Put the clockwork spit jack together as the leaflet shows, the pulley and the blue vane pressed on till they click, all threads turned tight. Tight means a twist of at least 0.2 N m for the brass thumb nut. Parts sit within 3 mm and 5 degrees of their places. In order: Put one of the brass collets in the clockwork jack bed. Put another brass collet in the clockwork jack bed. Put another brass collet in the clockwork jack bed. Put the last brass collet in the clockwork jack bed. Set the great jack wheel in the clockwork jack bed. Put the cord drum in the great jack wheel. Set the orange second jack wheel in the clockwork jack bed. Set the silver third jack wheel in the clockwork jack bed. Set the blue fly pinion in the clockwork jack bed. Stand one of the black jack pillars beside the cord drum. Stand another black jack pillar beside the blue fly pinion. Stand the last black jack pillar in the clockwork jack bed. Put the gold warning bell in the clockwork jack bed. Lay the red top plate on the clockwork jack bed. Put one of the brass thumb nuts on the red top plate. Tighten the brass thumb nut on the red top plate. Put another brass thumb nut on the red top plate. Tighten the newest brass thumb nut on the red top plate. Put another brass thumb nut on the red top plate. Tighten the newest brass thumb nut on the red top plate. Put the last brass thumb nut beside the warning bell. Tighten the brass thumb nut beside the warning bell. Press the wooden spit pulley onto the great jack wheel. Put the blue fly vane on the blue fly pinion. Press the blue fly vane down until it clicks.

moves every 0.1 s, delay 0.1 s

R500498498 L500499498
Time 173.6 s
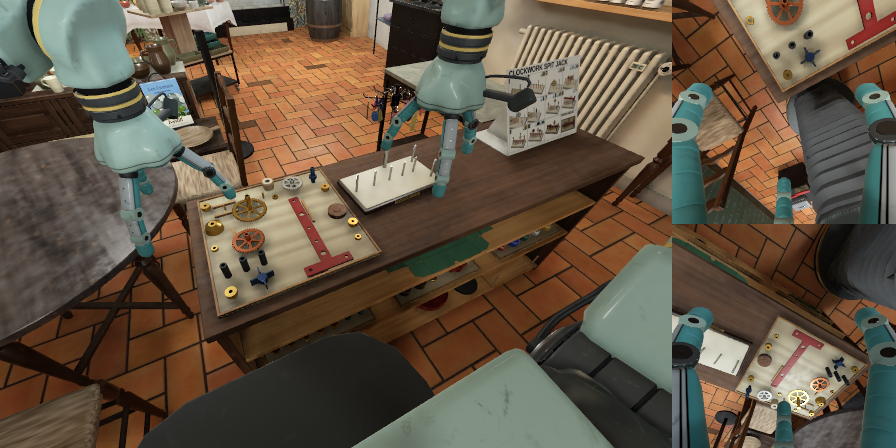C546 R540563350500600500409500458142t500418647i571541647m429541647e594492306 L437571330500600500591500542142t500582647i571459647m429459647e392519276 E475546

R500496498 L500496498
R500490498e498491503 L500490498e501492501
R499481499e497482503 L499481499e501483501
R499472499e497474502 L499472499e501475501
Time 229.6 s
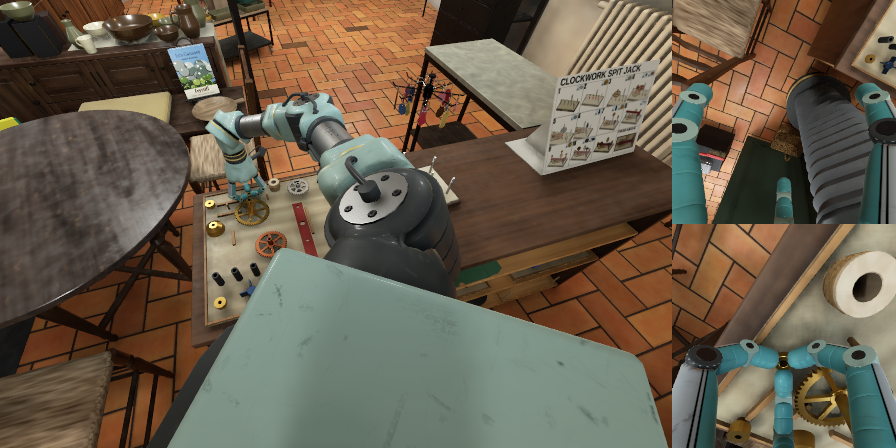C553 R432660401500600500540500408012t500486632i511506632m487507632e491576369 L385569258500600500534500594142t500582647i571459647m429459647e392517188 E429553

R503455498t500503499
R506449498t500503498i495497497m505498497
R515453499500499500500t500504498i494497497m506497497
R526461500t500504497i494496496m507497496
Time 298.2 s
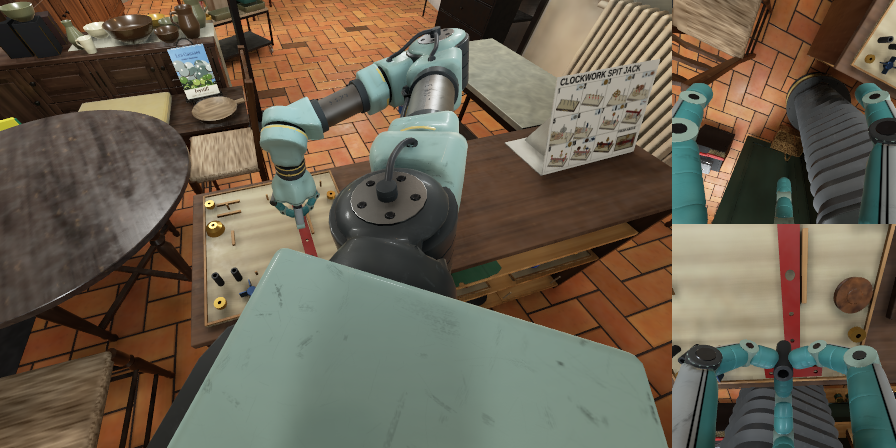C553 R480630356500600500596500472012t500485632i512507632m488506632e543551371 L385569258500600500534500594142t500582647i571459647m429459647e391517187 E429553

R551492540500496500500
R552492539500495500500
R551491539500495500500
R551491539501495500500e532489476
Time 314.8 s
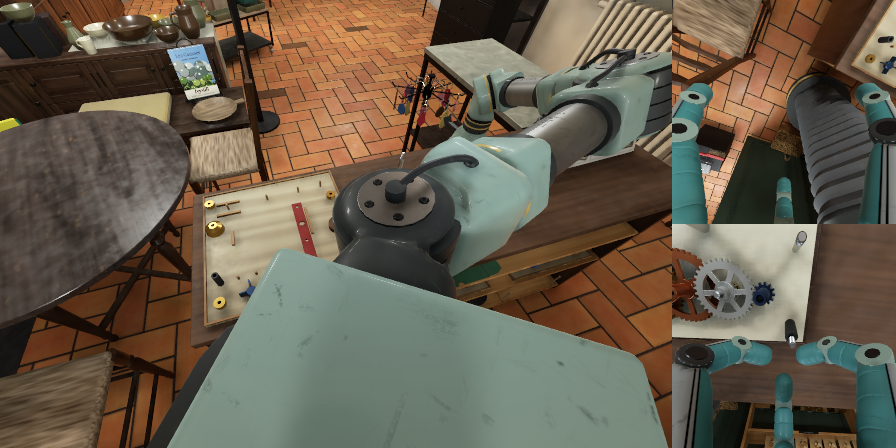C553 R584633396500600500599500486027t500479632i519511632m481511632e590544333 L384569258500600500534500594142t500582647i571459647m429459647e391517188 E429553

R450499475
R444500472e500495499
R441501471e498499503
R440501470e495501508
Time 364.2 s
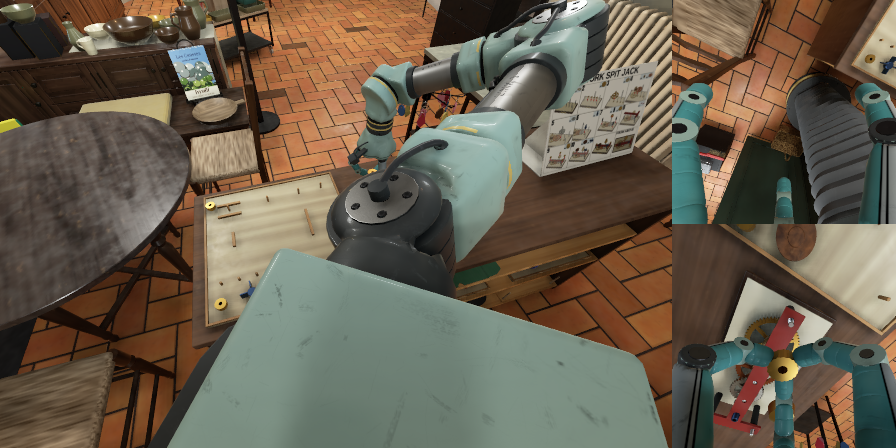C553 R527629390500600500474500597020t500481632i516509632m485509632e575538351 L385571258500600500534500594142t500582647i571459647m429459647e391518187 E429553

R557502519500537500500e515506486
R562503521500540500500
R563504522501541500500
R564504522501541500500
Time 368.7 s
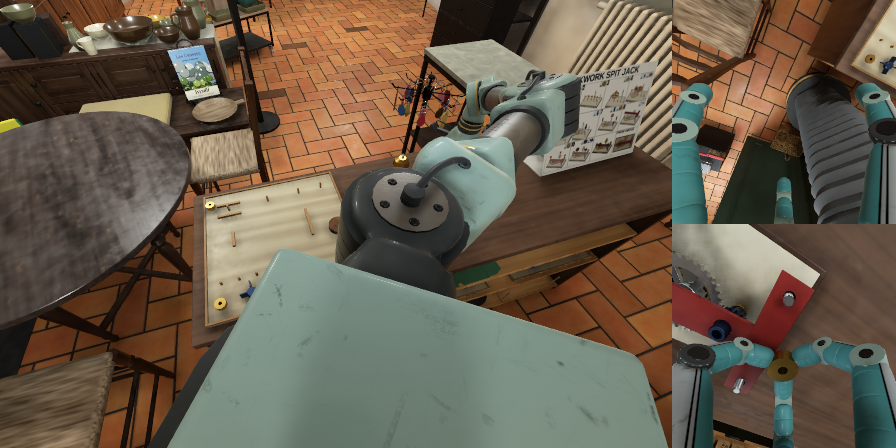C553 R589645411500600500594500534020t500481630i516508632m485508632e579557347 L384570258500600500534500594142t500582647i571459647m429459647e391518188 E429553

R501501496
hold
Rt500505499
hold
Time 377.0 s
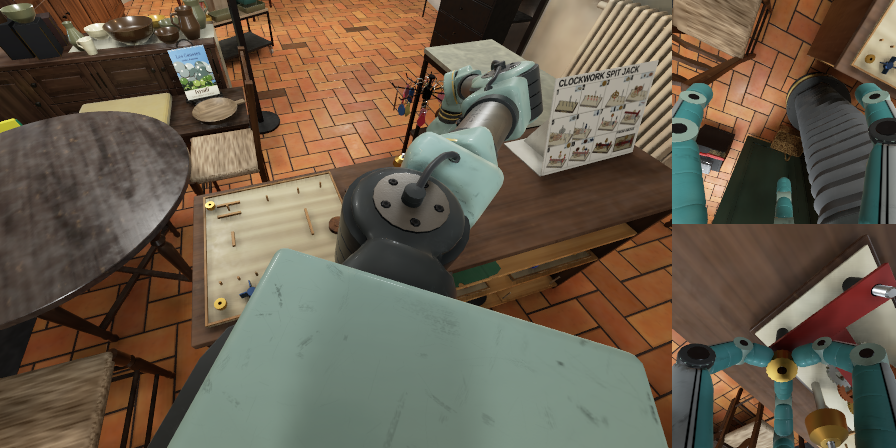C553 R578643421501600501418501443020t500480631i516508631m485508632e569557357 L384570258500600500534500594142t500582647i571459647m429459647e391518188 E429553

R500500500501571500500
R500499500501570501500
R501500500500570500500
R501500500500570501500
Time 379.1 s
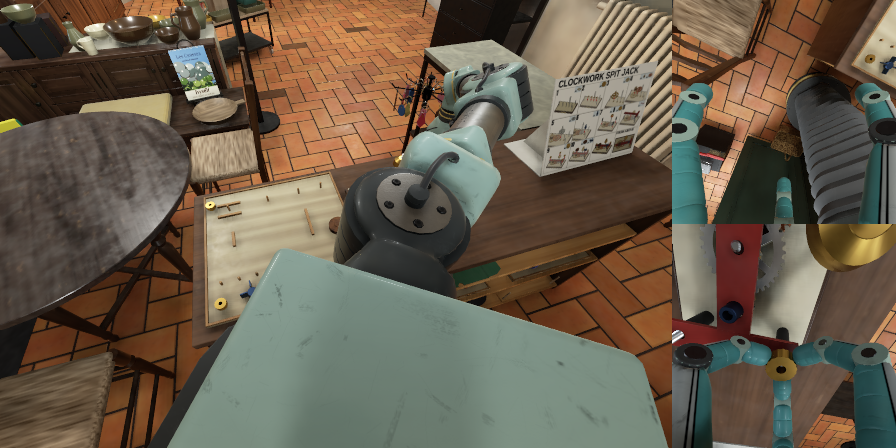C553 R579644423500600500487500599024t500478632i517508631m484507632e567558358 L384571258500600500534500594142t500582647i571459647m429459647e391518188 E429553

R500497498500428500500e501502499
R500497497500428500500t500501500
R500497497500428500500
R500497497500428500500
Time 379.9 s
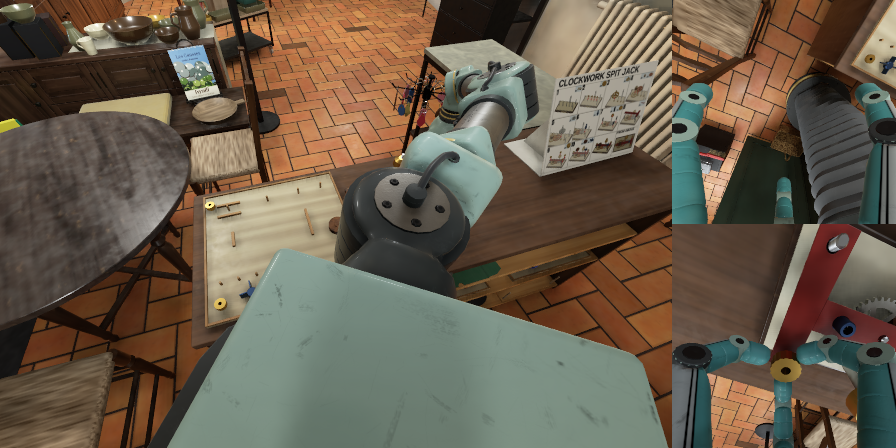C553 R579643422500600500404500474028t500477632i520510631m481509632e568558357 L384570258500600500534500594142t500582647i571459647m429459647e391518187 E429553

R500498498500428500500t500499501i500501501
R500497498500428500500i501501501m499501501
R500497498500428500500i501501501
R500497498500428500500
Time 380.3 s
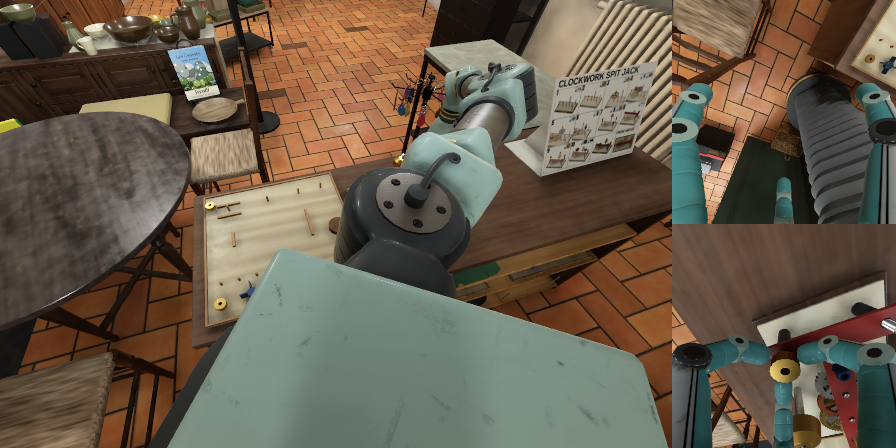C553 R579643422500600500457500410030t500476632i520511632m480511632e568558357 L384571258500600500534500594142t500582647i571459647m429459647e391518187 E429553

R500497498500429500500m500501500e500503499
R500498498500429500500
R500498498500429500500
R500498498500428500500
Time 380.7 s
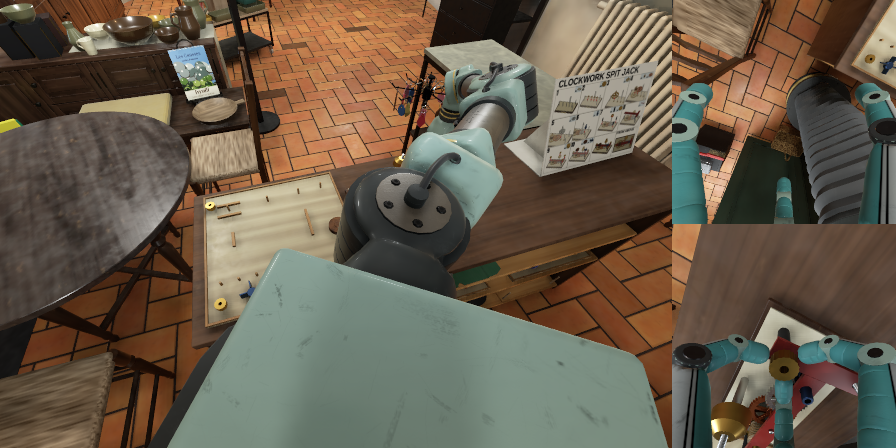C553 R579643422500600500540500408032t500476633i521511632m479512633e568558357 L384571258500600500534500594142t500582647i571459647m429459647e391518187 E429553

R501498498500428500500
R500498498500428500500
R501498498500428500500
R500498498500428500500e500503499
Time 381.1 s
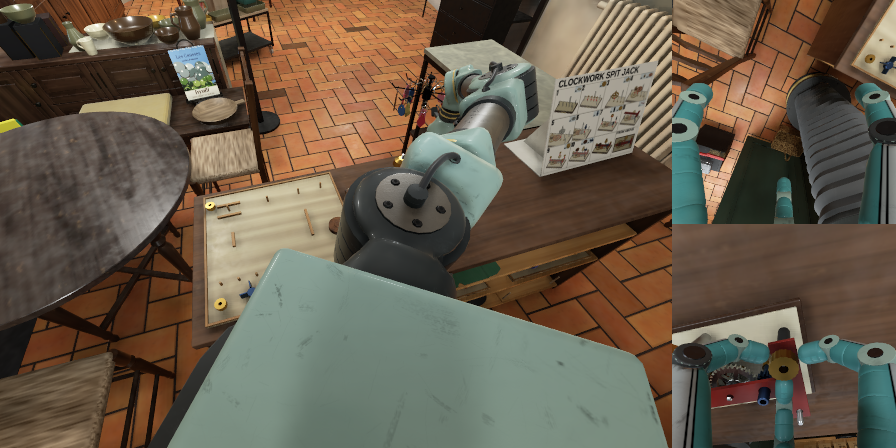C553 R579643422500600500596500471032t500476633i521511632m479512633e568558357 L384571258500600500534500594142t500582647i571459647m429459647e391518187 E429553

R500498498500429500500
R500499498500433500500
R501498498500452500500
R501498498
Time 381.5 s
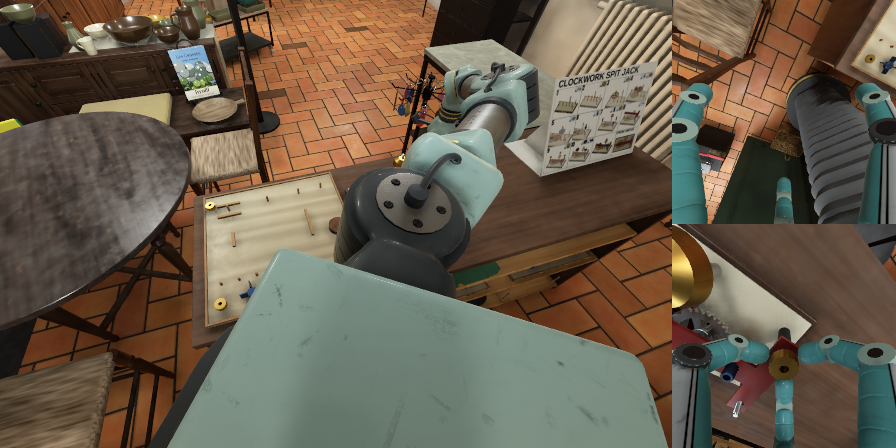C553 R579643422500600500585500552032t500476633i521511632m479512633e568558356 L384571258500600500534500594142t500582647i571459647m429459647e391518187 E429553

hold
hold
hold
R500498499500502500500t500504500i496498500m503498500
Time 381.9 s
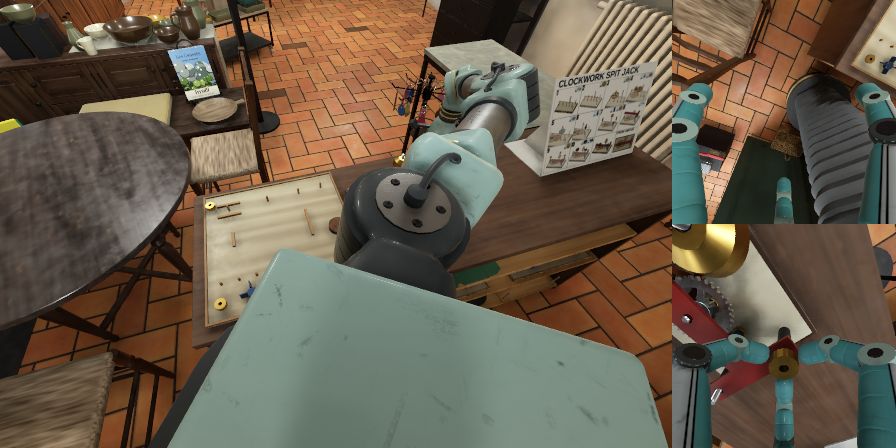C553 R579643421501600500572500570032t500476633i521511632m479512633e569558356 L384571258500600500534500594142t500582647i571459647m429459647e391518187 E429553

R500498499500505500500t500505500m504497500
R500498499500515500500t500505500i496498500m504497500
R500499498501527500500t500504500i496498500m504497500
R500499498501543500500t500498500i496498500m501500500
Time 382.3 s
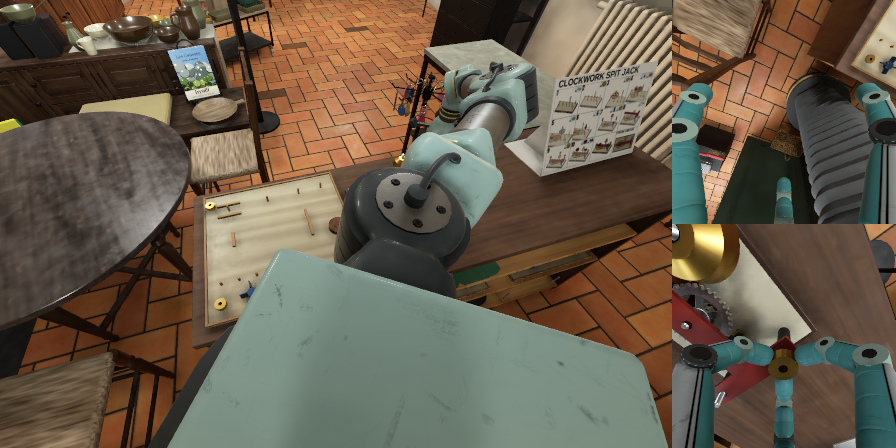C553 R579643422501600500579500562024t500480633i517510633m483510633e568558357 L384571258500600500534500594142t500582647i571459647m429459647e391518187 E429553

R500499498501556501500t500500498i498499498m503498498
R500499498500565501500t500504497i494497496m506496496e498504501
R500498498500568501500t500508496i491495493m510493493
R501498498500569500500t500508496i490495493m510493493
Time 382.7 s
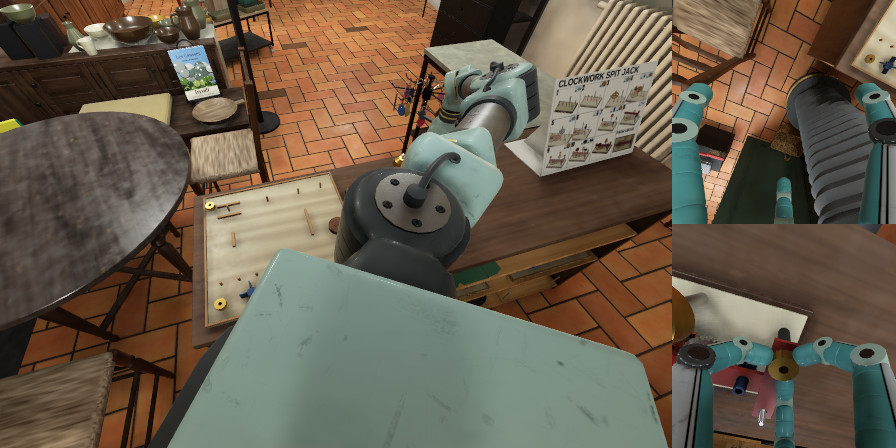C553 R578643422500600500600500500022t500480632i516508632m484510632e568558356 L384571258500600500534500594142t500582647i571459647m429459647e391518187 E429553

R501498498500569500500
R501497498500569500500i490496494
R501497498501569500500e500502502
R500497498501569500500
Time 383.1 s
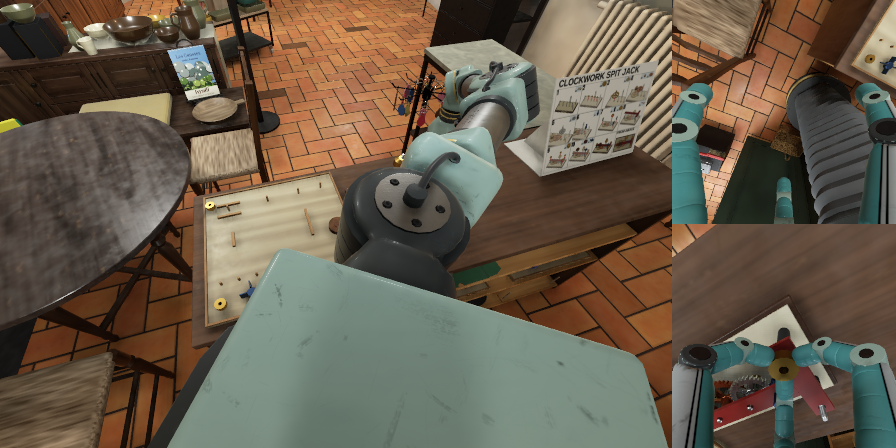C553 R579643421500600500568500427021t500481632i516508632m484510632e568558357 L384571258500600500534500594142t500582647i571459647m429459647e391518187 E429553

R500498498500569500500
R500498498500569500500
R500497499500569500500
R500497498500569500500m509492493e498502502
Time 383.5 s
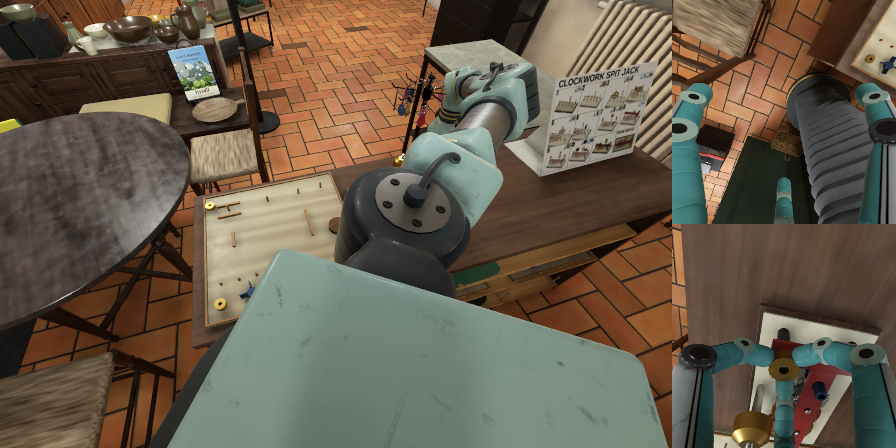C553 R579644421500600500492500400021t500481632i516508632m484510632e568558356 L384571257500600500534500594142t500582647i571459647m429459647e390518187 E429553

R500498498500569500500
R500498498501569500500
R501497499501569500500
R501497499500569500500
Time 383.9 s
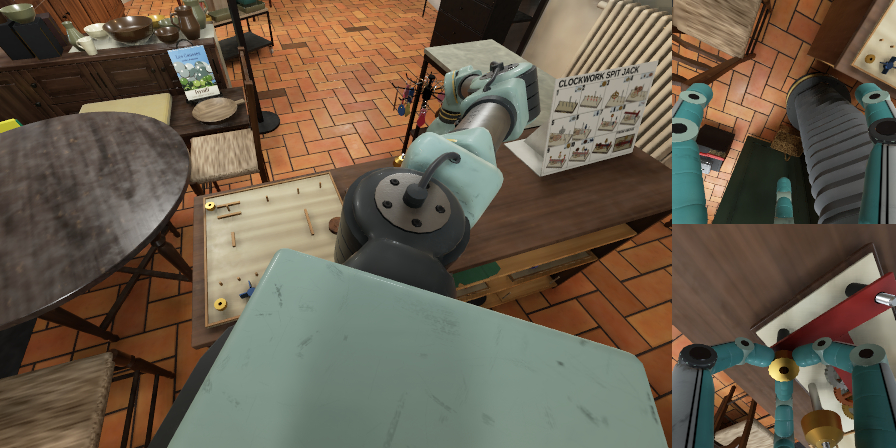C553 R579643421500600500421501438020t500481632i516508632m484509632e568558356 L384571257500600500534500594142t500582647i571459647m429459647e391518187 E429553

R501498499500569501500e497504501
R500498499500569500500
R500497499501569500500
R500497498500569500500
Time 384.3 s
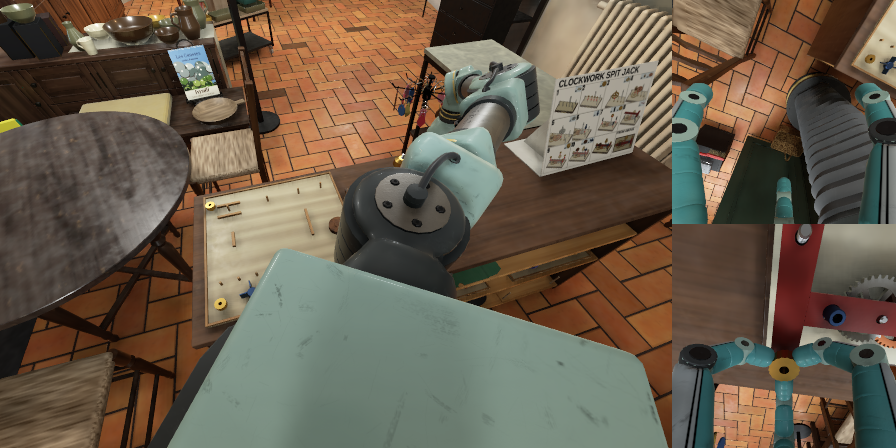C553 R579643422500600500401500516020t500481632i516508632m484509632e568558357 L384571258500600500534500594142t500582647i571459647m429459647e391518187 E429553

R501498499500569501500
R501498499500569501500e497502500
R501497499501569500500
R501497498501569500500
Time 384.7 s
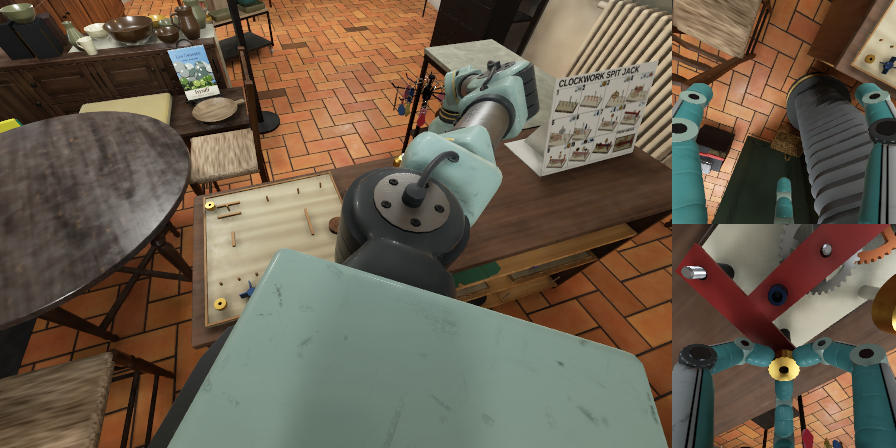C553 R579643422500600500445500583020t500481632i516508632m484509632e568557357 L384570258500600500534500594142t500582647i571459647m429459647e391518187 E429553

R501498498500565500500
R501498498500546500500
R500497498500524500500t500506497m508492494
hold
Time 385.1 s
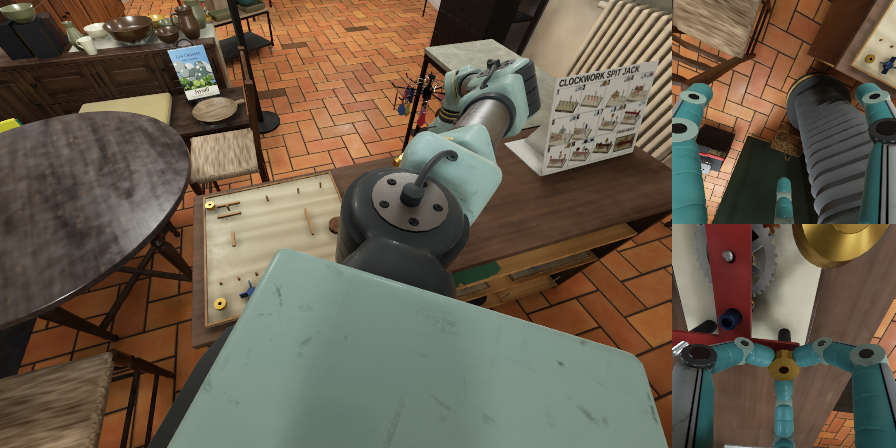C553 R579643421500600500510500599020t500481632i516508632m484509632e568557357 L384570258500600500534500594142t500582647i571459647m429459647e391518187 E429553

hold
Rt500504498i493498496m505495496
R501498498t500503498i495498497m504496497
R501498498500498500500t500501499i498499499m502499499
R501498498500493500500t500499500i501500500m500501500
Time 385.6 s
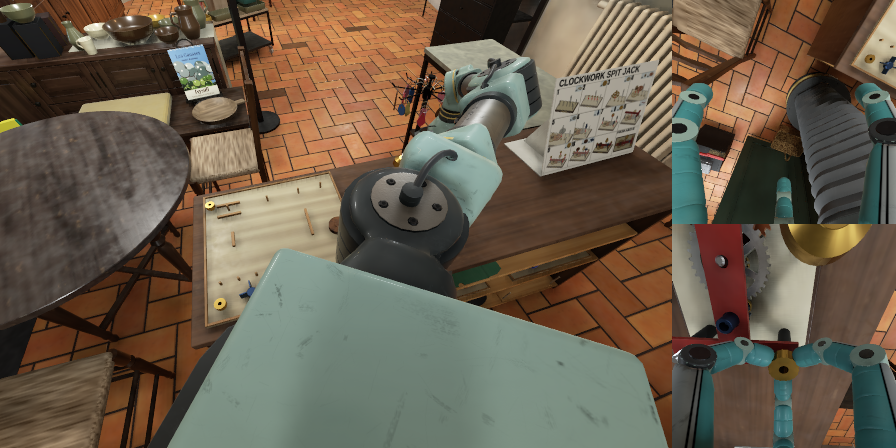C553 R579643421500600500513500599021t500481632i516509632m484508632e568556357 L384570257500600500534500594142t500582647i571459647m429459647e391518187 E429553

R501498498500473500500t500498500i501501500m498501500e499504500
R500498499500451500500t500497500i502501500m497501500
R500498499500436500500t500497500i502501500m497502500
R500498498500430500500i502500499m498501500
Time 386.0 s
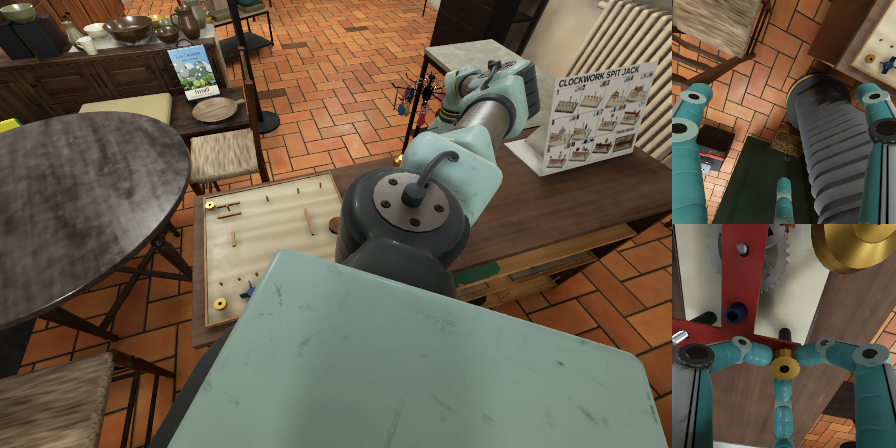C553 R579643422500600500486500599026t500479632i518510632m482509632e568557357 L384571258500600500534500594142t500582647i571459647m429459647e391518187 E429553

R500498498500429500500
R500498498500428500500i501501500m499501500e500504500
R500498499500428500500
R500498499500428500500i501501501
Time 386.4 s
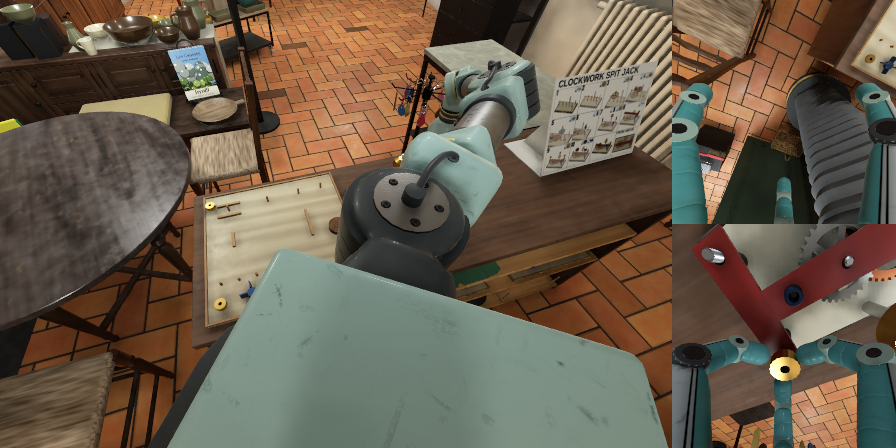C553 R579644422500600500417500556030t500477632i520511632m480511632e568558357 L384571258500600500534500594142t500582647i571459647m429459647e391518187 E429553

R500498498500429500500m500501500
R500498498500429500500
R500498498500429500500
R501498498500428500500
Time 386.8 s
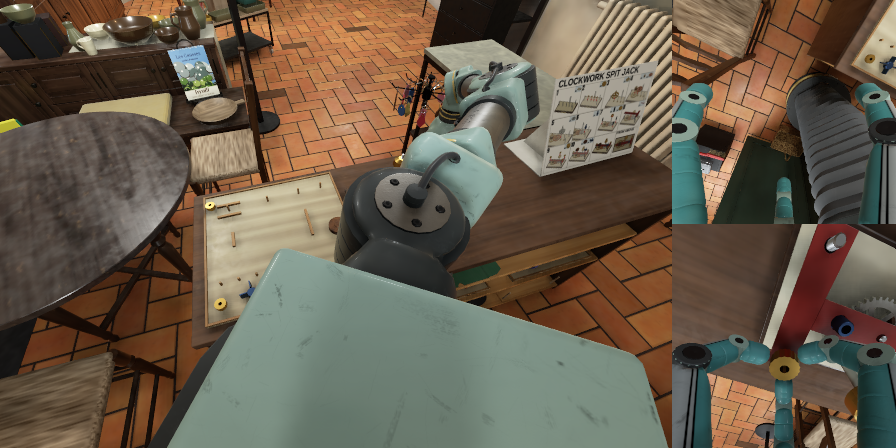C553 R579643422500600500404500474031t500476632i520511633m479512632e568558357 L384571258500600500534500594142t500582647i571459647m429459647e391518187 E429553

R501498498500428500500e499504500
R500498498500428500500
R500498498500429500500
R500499498500428499500
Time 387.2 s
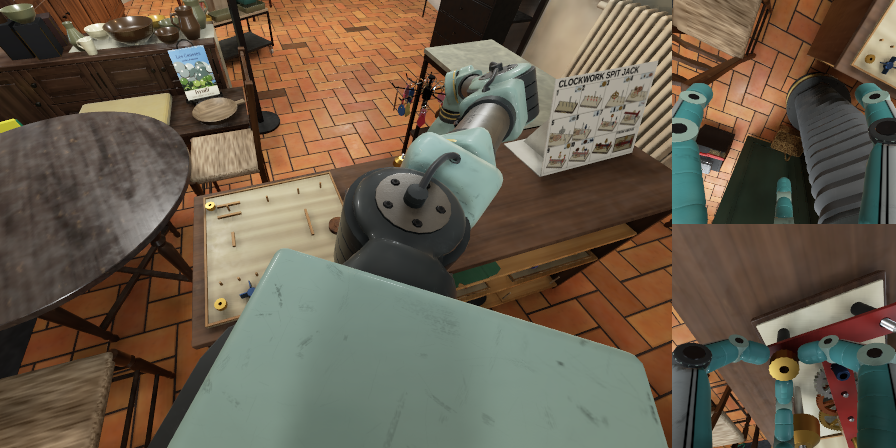C553 R579643422500600500457500410031t500476632i520511633m480512632e568558357 L384571258500600500534500594142t500582647i571459647m429459647e391518187 E429553

R501498499500428500500
R500498499500428500500
R500498498500429500500e500503500
R500498498500429500500
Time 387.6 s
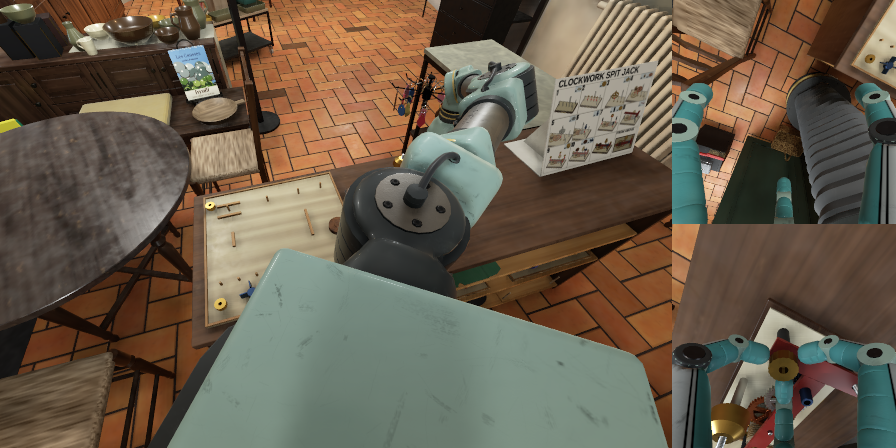C553 R579643422500600500541500409031t500476632i520511633m480512632e568558357 L384571258500600500534500594142t500582647i571459647m429459647e391518187 E429553

R501498498500429500500
R501498498500428500500
R500498498500428500500
R500498498500428500500
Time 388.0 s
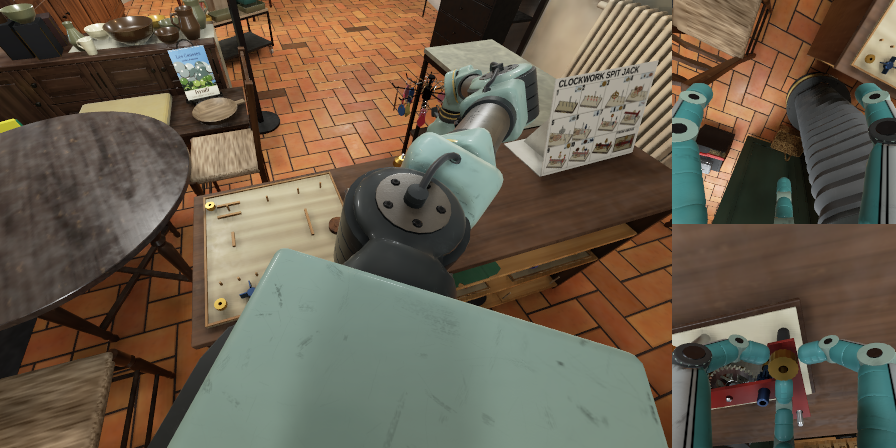C553 R579643422500600500596500471031t500476632i520511633m480512632e568558357 L384571258500600500534500594142t500582647i571459647m429459647e391518187 E429553

R500498498500429500500e500504500
R500499498500432500500
R500499498500452500500
R501498499500475500500
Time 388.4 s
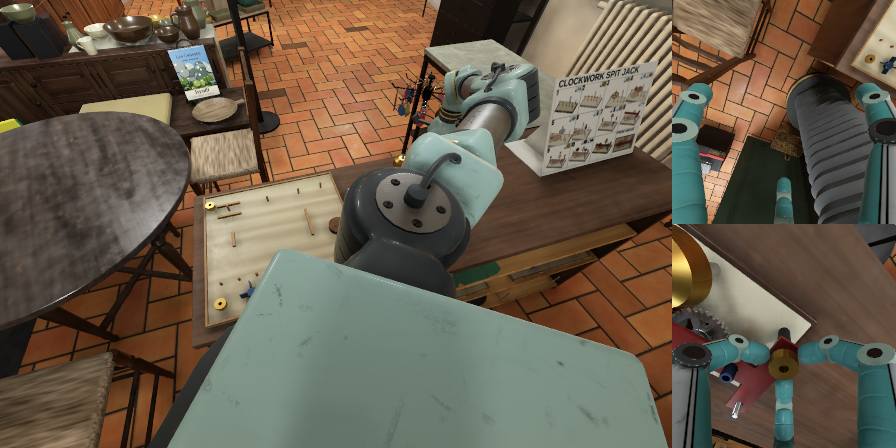C553 R579643421500600500585500553031t500476632i520511633m480512632e569558356 L384571258500600500534500594142t500582647i571459647m429459647e391518187 E429553

R501498499
hold
hold
R500498498500502500500t500504500i496498500m503498500
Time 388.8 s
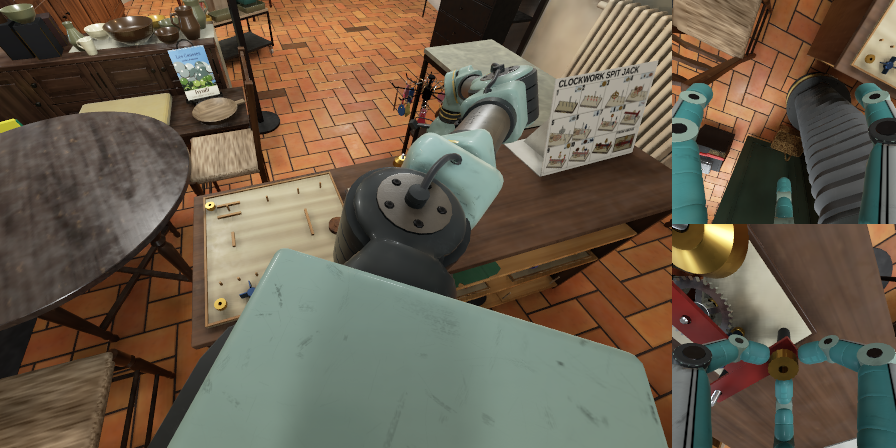C553 R579643422500600500571500570031t500476632i520512633m480512632e568559356 L384571258500600500534500594142t500582647i571459647m429459647e391518187 E429553

R500498498500506500500t500505500m504498500
R500498498500515500500i496498500m504498500
R501498498500526500500t500499500i496498500m504498500
R501498498500543500500i499500500m500499500
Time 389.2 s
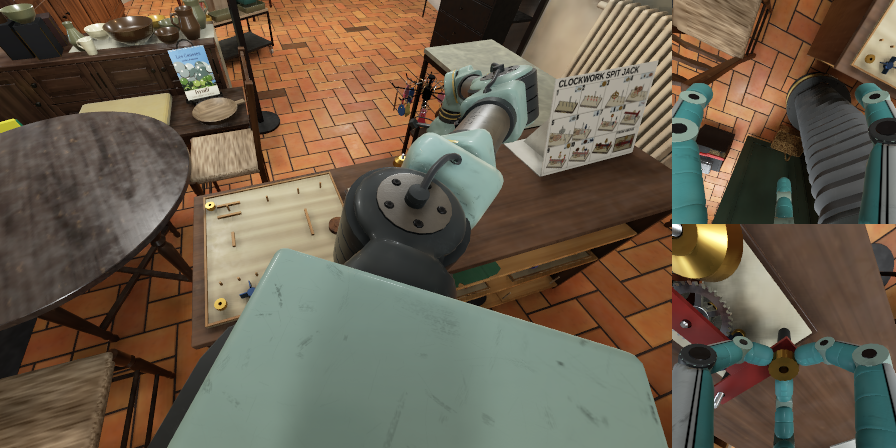C553 R579643422500600500576500565024t500480632i517510633m482510633e568559356 L384571258500600500534500594142t500582647i571459647m429459647e391518187 E429553

R501498499501556500500t500502498i496498497m503497497
R500498498501565500500t500506497i492496494m507496495
R500498498501568500500t500506497i491495494m508495495e500503501
R500498498500569501500t500506497i491495495m508494495
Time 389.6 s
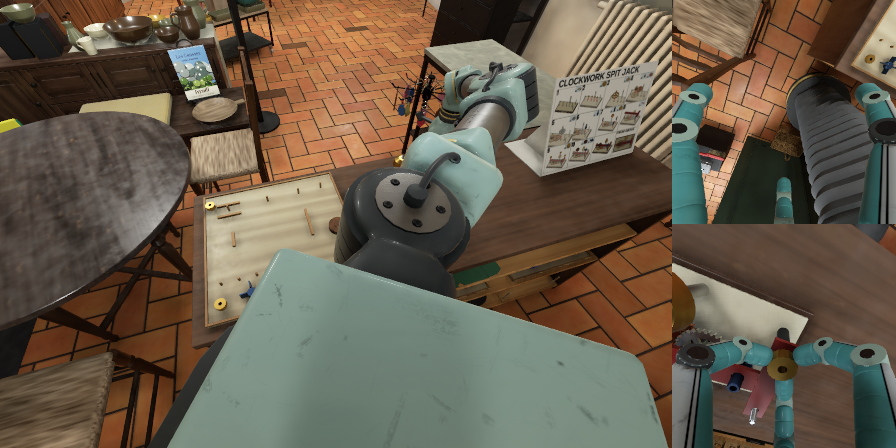C553 R579643422501600500599499511022t500480631i516509632m484510632e568558356 L384571258500600500534500594142t500582647i571459647m429459647e391518187 E429553

R500498498500569501500t500506497i491495494m508493494
R499498498501569500500
R499498499501569500500
R499498499501569500500
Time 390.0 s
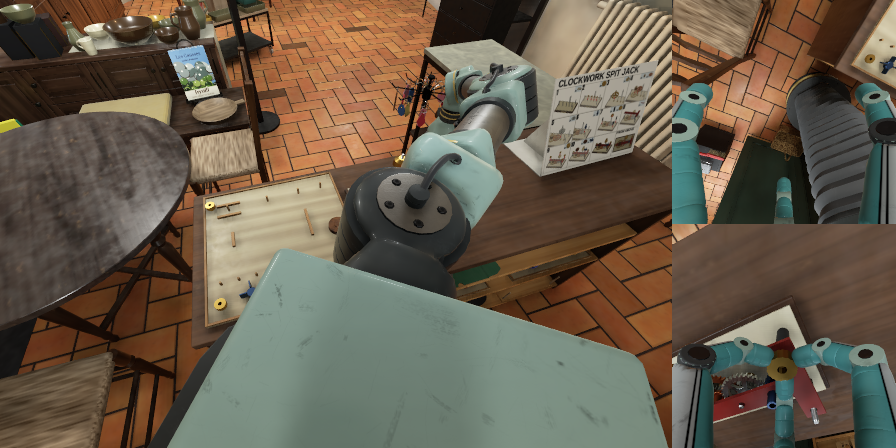C553 R579644421500600500575500434020t500481631i515508632m485510631e568558356 L384571258500600500534500594142t500582647i571459647m429459647e390518187 E429553

R500498499500569500500e496503503
R500498499500569500500
R500498499500569500500
R500498499500569500500
